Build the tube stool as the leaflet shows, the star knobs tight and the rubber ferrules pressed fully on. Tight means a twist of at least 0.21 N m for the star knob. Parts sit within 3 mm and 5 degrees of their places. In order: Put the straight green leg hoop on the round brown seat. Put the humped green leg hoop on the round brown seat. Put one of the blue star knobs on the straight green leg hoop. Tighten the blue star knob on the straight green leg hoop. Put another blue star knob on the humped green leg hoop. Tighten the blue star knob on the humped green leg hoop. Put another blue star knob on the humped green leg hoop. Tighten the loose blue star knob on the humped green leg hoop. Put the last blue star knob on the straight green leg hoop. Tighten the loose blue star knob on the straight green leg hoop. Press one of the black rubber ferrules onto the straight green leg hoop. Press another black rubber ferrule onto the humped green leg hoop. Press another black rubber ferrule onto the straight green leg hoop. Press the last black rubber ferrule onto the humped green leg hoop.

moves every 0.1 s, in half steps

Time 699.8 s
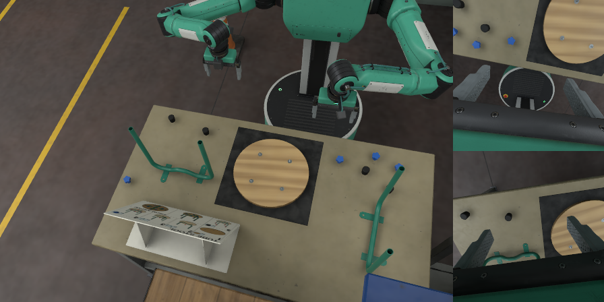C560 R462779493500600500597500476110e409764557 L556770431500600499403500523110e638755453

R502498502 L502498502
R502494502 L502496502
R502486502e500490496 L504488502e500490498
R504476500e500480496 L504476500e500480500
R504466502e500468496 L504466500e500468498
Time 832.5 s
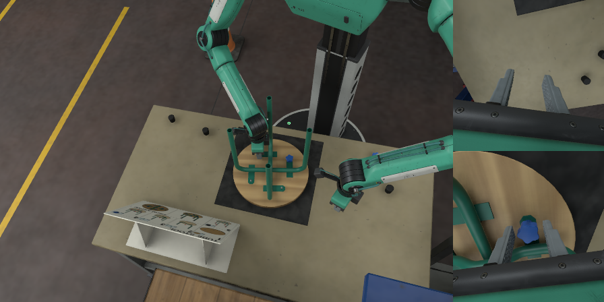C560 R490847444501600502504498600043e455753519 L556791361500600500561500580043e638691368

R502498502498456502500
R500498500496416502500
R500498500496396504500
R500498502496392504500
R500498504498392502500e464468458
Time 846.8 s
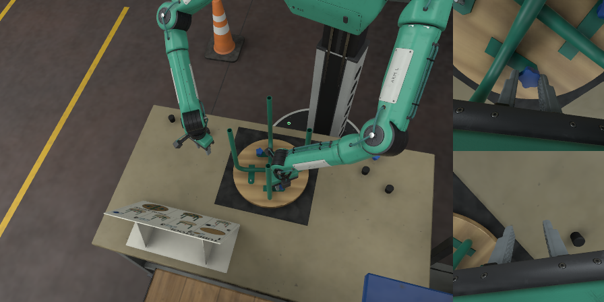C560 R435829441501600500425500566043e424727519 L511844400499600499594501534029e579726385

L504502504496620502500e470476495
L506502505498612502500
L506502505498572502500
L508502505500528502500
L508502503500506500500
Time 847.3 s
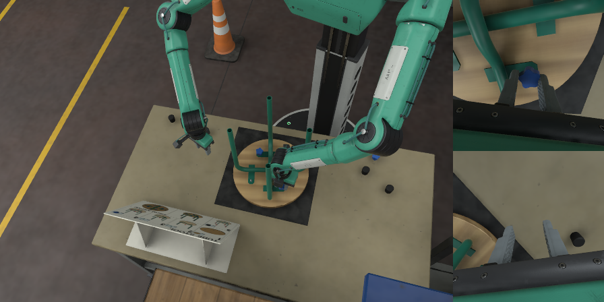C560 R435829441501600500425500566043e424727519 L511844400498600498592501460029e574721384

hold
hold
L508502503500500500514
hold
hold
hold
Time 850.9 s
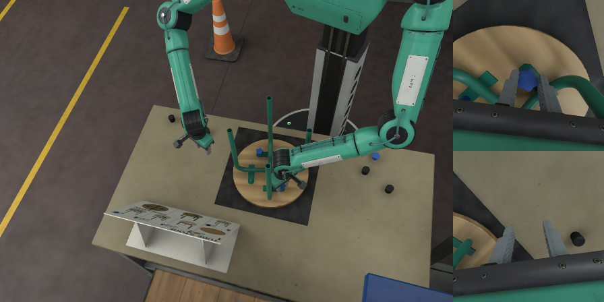C560 R435829441500600500425500566043e425727519 L512844400499600499413498451029e596748404

L502502502498622500500e479472464
L502502502498622500500
L504502502498620500500
L506504503502620498500e470470475
L506504503504620496500
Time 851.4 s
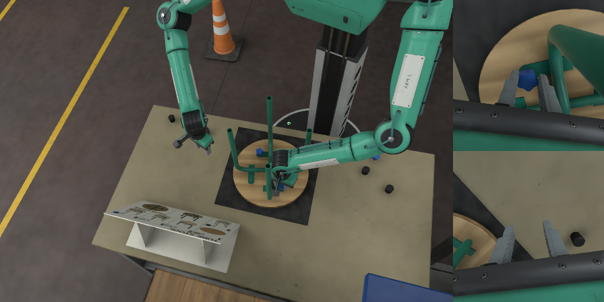C560 R435829441500600500425500566043e424727519 L511844401499600500417499556029e591740395

L508504503502620498500
L508504503502620500500e474476479
L508504501498620502500e476474480
L508504501495620506500e482476482
L510504501495620506500e483476484
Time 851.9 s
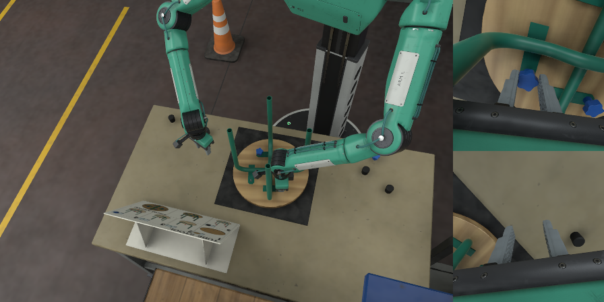C560 R435829441501600500425500566043e424727519 L511844401500600500501500600029e585733390

L510504499496620504500e477476484
L510504499496620502500e473476487
L510504499496622500500e473476489
L508504497496622500500e471478491
L508506497496620502500e471478493
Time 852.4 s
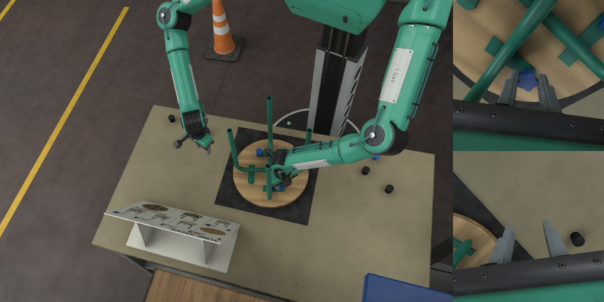C560 R435829441501600500425500566043e424727519 L511844401499600500594501533029e579726386

L508506497496620502500e470478495
L508506497494612501500e480486500
L506506497496572502500e494500501
hold
hold
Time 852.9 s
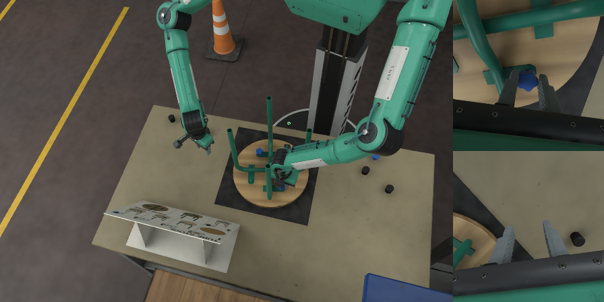C560 R435829441501600500425500566043e424727519 L512844401498600499591501460029e575723384

hold
L506504499498500500514
hold
hold
hold
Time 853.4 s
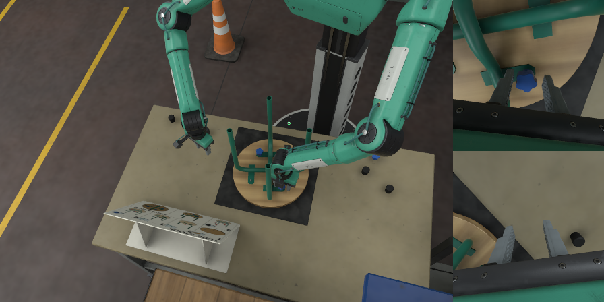C560 R435829441501600500425500566043e424727519 L512845400499600498591500459043e575723385

L502498500500492502500
L502498500500452502500
L502498500502410500500
L502498502502388500500e521524512
L500498500502384500500
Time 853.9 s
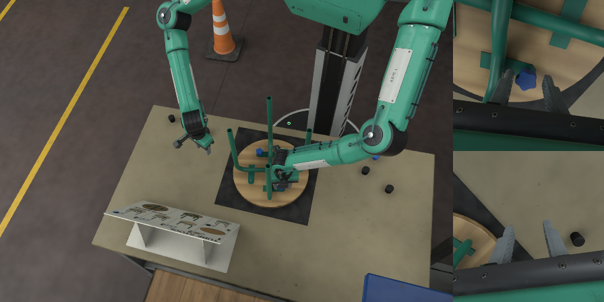C560 R435829441501600500425500566043e424726519 L512845400499600498599502513043e579726386

L500498502500384502500
L502500500500384500500e523528514
L500498502502384500500
L500498500502384500500
L502498500502384498500e514524517
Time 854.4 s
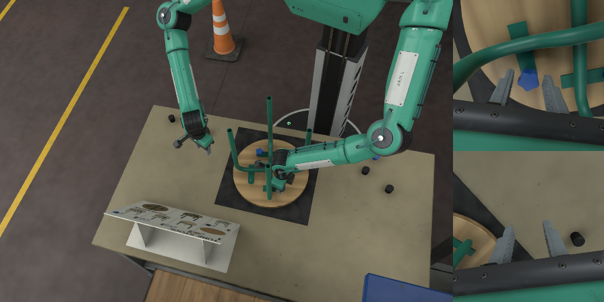C560 R435829441501600500425500566043e424727519 L511845401499600499536502593043e586734390

L502498500505384494500
L502498500505384494500
L502498500502384496500e512524521
L502498500498384500500
L502498500494384503500
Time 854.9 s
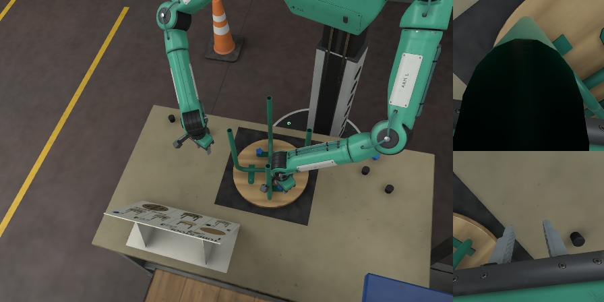C560 R435829441501600500425500566043e424726519 L512845400501600501435500576043e590740395

L502500500494384503500e522526526
L502498500496384504500
L500498500500384504500
L502498500502384502500e515528532
L502498500502384502500
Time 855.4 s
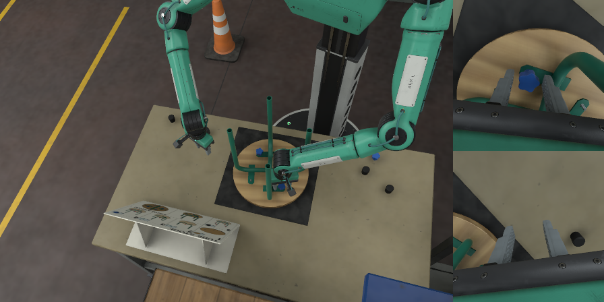C560 R435829441501600500425500566043e425727519 L512845400498600499402498479043e596747403

L502498502500390502500
L502498502500420500500e503516526
L502498500500454500476
L500498498500480500500
hold
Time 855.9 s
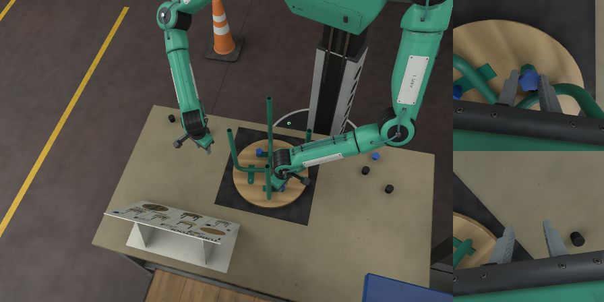C560 R435829441500600500425500566043e424727519 L512845401499600498433498426029e598751409

hold
L500498500500508502500
L502500500498548502500
L502500500498594500500e487476467
L502500500498616500500
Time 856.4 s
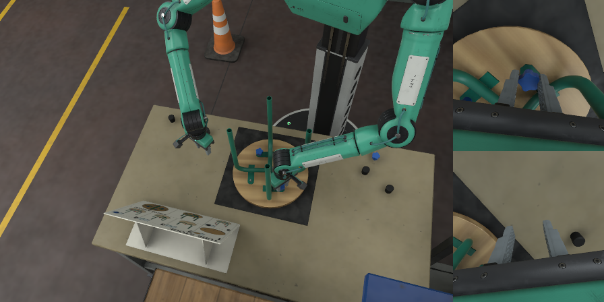C560 R435829441500600500425500566043e425727519 L512845400499600499412498452029e597749405

L502502502498620500500
L504502502498620500500e477472466
L504502502500620498500
L506504503502620496500
L506504503504620496500e468472477
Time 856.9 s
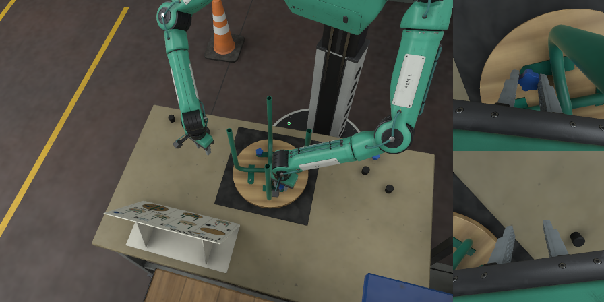C560 R435829441501600500425500566043e425727519 L511845400499600500412499548029e592742396

L508504503502620498500
L508504503500618500500
L508504503498618502500e478476482
L508504503496620504500e478474480
L508504503496620504500e480476482
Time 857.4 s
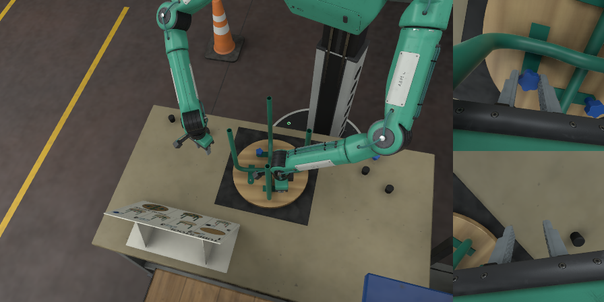C560 R435829441501600500425500566043e424727519 L511845400499600500513500599029e586734390

L508504501496620502500e477476486
L510504501496620502500e475476488
L510504501496620502500e475476489
L508506501496618502500e473478491
L508506499496618502500e473478493
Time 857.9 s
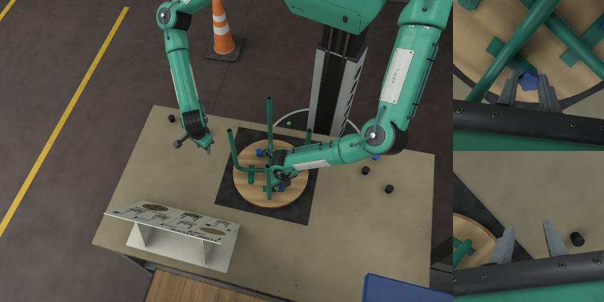C560 R435829441501600500425500566043e425727519 L511845401499600499594501533029e579727387

L508506499496620502500e472480495
L508506499496612502500e474482497
R502498500 L508506499496570502500e484492498
L506506499498526500500
hold
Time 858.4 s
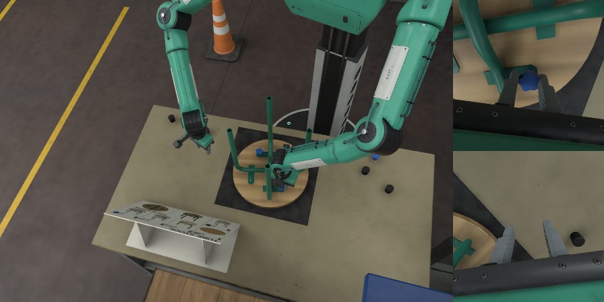C560 R435829441501600500425500566043e424727519 L511845401498600499591501460029e575723385

hold
L506504499498500500514
hold
hold
hold
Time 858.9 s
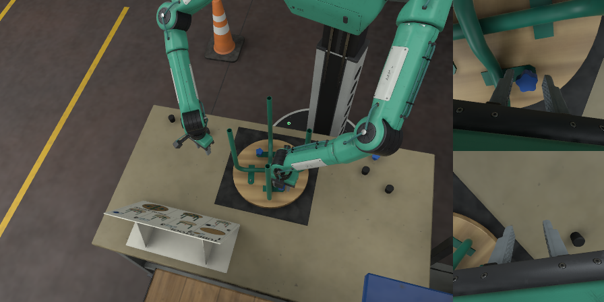C560 R435829441501600500425500566043e424727519 L511846400499600498591501459043e575723385

L502498502500492500500
L500498500500454500500
L500498498502414502500
L502498498502394502500
L502498498502388500500e521522510
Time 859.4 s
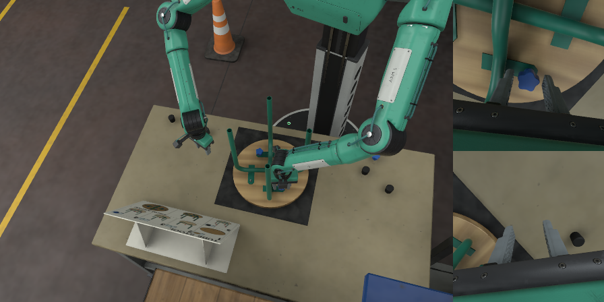C560 R435829441501600500425500566043e424727519 L511845400498600498599502511043e579727386

L502498500502388500500
L502498500500390500500
L502498500500390500500e519524514
L502498500502390500500
L502498500502388498500
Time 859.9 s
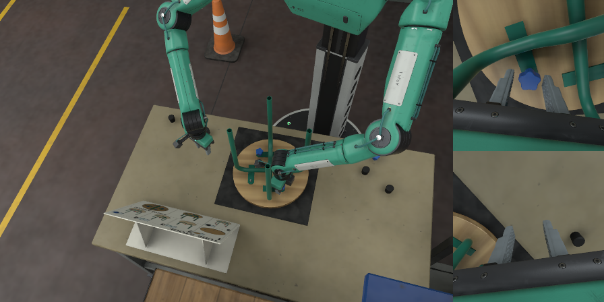C560 R435829441501600500425500566043e424727519 L511845400499600498543502590043e585733389

L504500500504388496500e512524519
L502498500502390496500
L502496500503390494500
L504498502500390498500e514522519
L502498500496390502500
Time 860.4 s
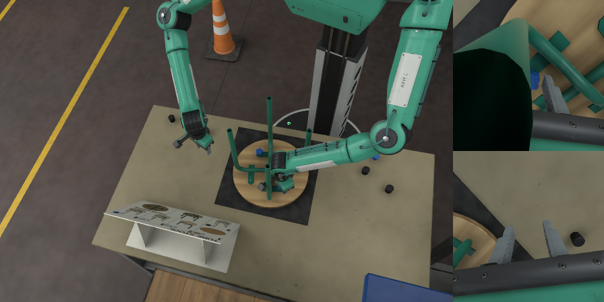C560 R435829441501600500425500566043e424726519 L511845400502600502454499589043e589739394

L502498500496390504500
L502498502496388504500e522526524
L502498502498388504500
L500498502498396502500
L502498500500422502500e508518521
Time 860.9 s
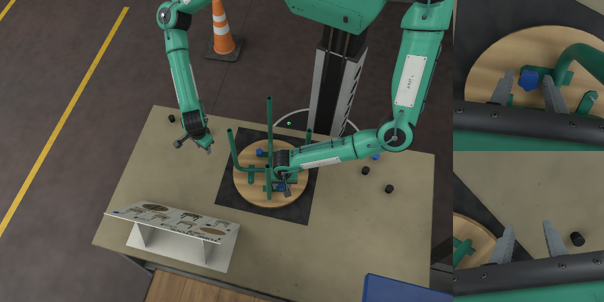C560 R435829441501600500425500566043e424726519 L512845400499600498400499498043e595746401

L502498500500454502476
L502498500500480500500
hold
hold
L500498500500508500500
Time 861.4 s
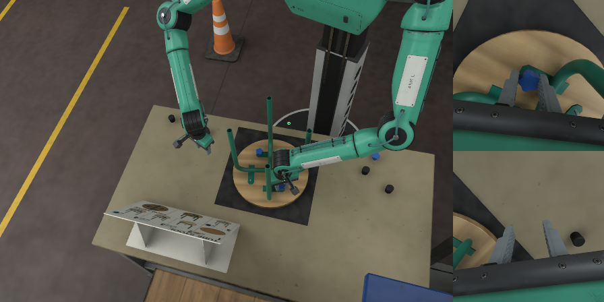C560 R435829441500600500425500566043e424726519 L512845400499600498403498477029e596747403

L500498500500548500500
L500500500500590500500e482478474
L502500502500610498500
L502500502502614498500
L504502502504616496500e468472475
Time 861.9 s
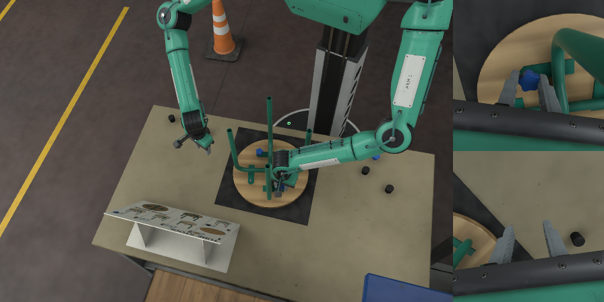C560 R435829441500600500425500566043e424727519 L511845400499600500413499549029e593742397

L504502502504614496500
L506502503502614498500
L506502501500614500500e475476484
L506502501498614504500
L506502501495614506500
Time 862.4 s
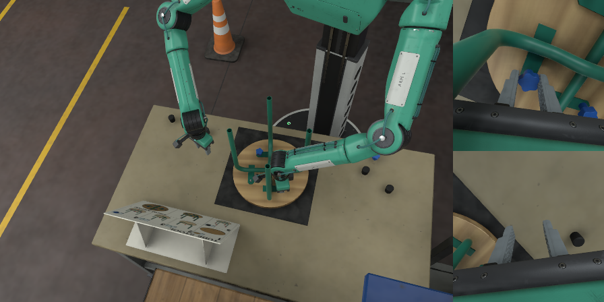C560 R434829441501600500425500566043e424726519 L511845400501600500500500600029e586735391

L506504501495614506500e480476482
L506504499496614502500
L506504499496614502500
L508504499496614502500
L508504499494614501500e471476491
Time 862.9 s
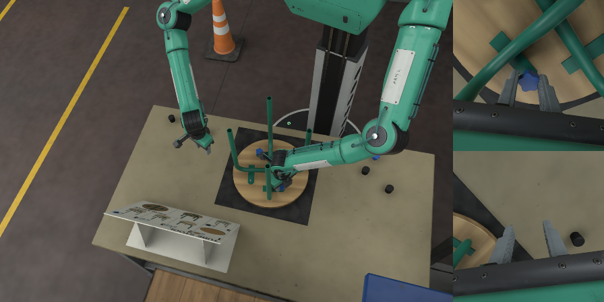C560 R435829441501600500425500566043e424727519 L511845401499600500587501550029e581729387

L506504499494614501500
L506504499496614502500
L506504497496608500500
L506504497496568502500
L504504496498524502500
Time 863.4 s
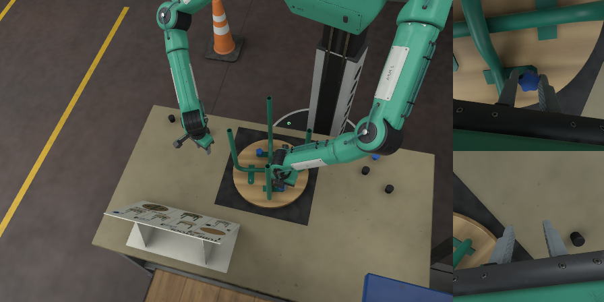C560 R435829441501600500425500566043e425727519 L511845401499600499592501461029e575724385

hold
hold
L504504496498500500515
L504504496498500500514
hold
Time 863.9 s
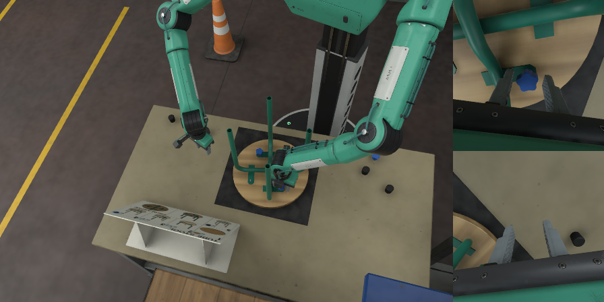C560 R435829441501600500425500566043e425727519 L511846400499600498591500459043e575724386

hold
L502496502500492502500
L502498502500454502500e506506503
L502498500502414502500
L502498498502394500500
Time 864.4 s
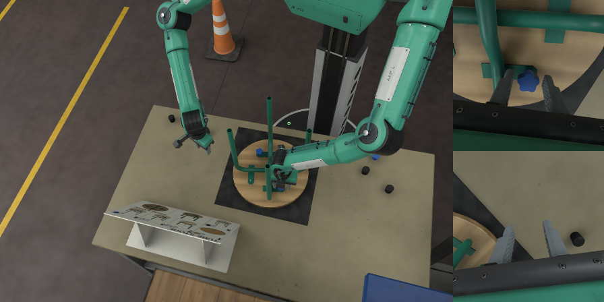C560 R435829441501600500425500566043e424726519 L511846400498600498599502490043e577725386

L502498498502390500500e519522510
L502498500500390500500
L502498498500390500500
L502498500502388500500e523524512
L502498500502388500500
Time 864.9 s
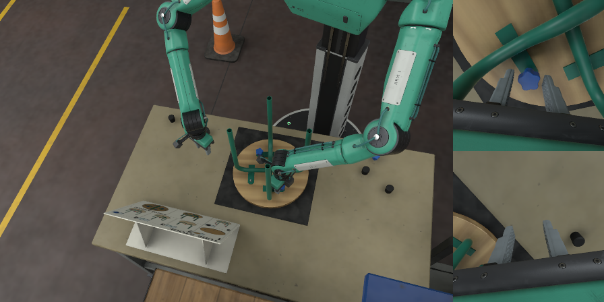C560 R435829441501600500425500566043e424727519 L511846400499600498560502580043e583731389

L502498500502390498500
L504498500502390496500e514522517
L502498500502390496500
L502498500502390496500
L504498502500390498500e514522519
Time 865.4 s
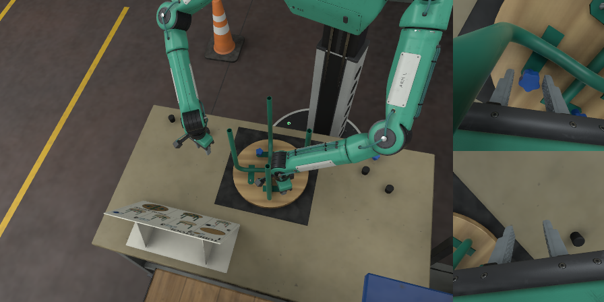C560 R435829441501600500425500566043e424727519 L511845400501600501464499593043e588738393

L502498500496390500500
L502498500496390504500
L502498502496390504500e524524522
L502496502498390504500
L500498500498396504500
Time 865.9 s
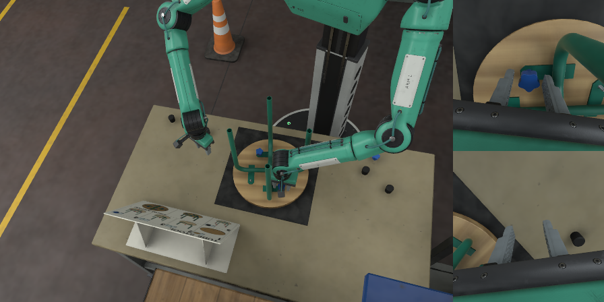C560 R435829441501600500425500566043e424727519 L512845400499600499402499518043e594744399

L502500500500422502500e508516521
L502498502500454500476
L502498500500480500500
hold
hold
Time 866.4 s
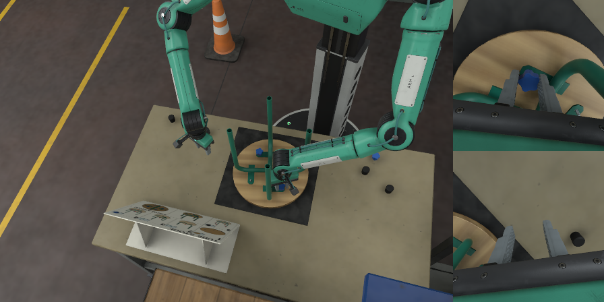C560 R435829441501600500425500566043e425726519 L512845400499600498402499478029e595747402

L500498502500508502500
L500500502500548500500
L502500502500590500500
L502500502500610498500e477472470
L504502502502614498500
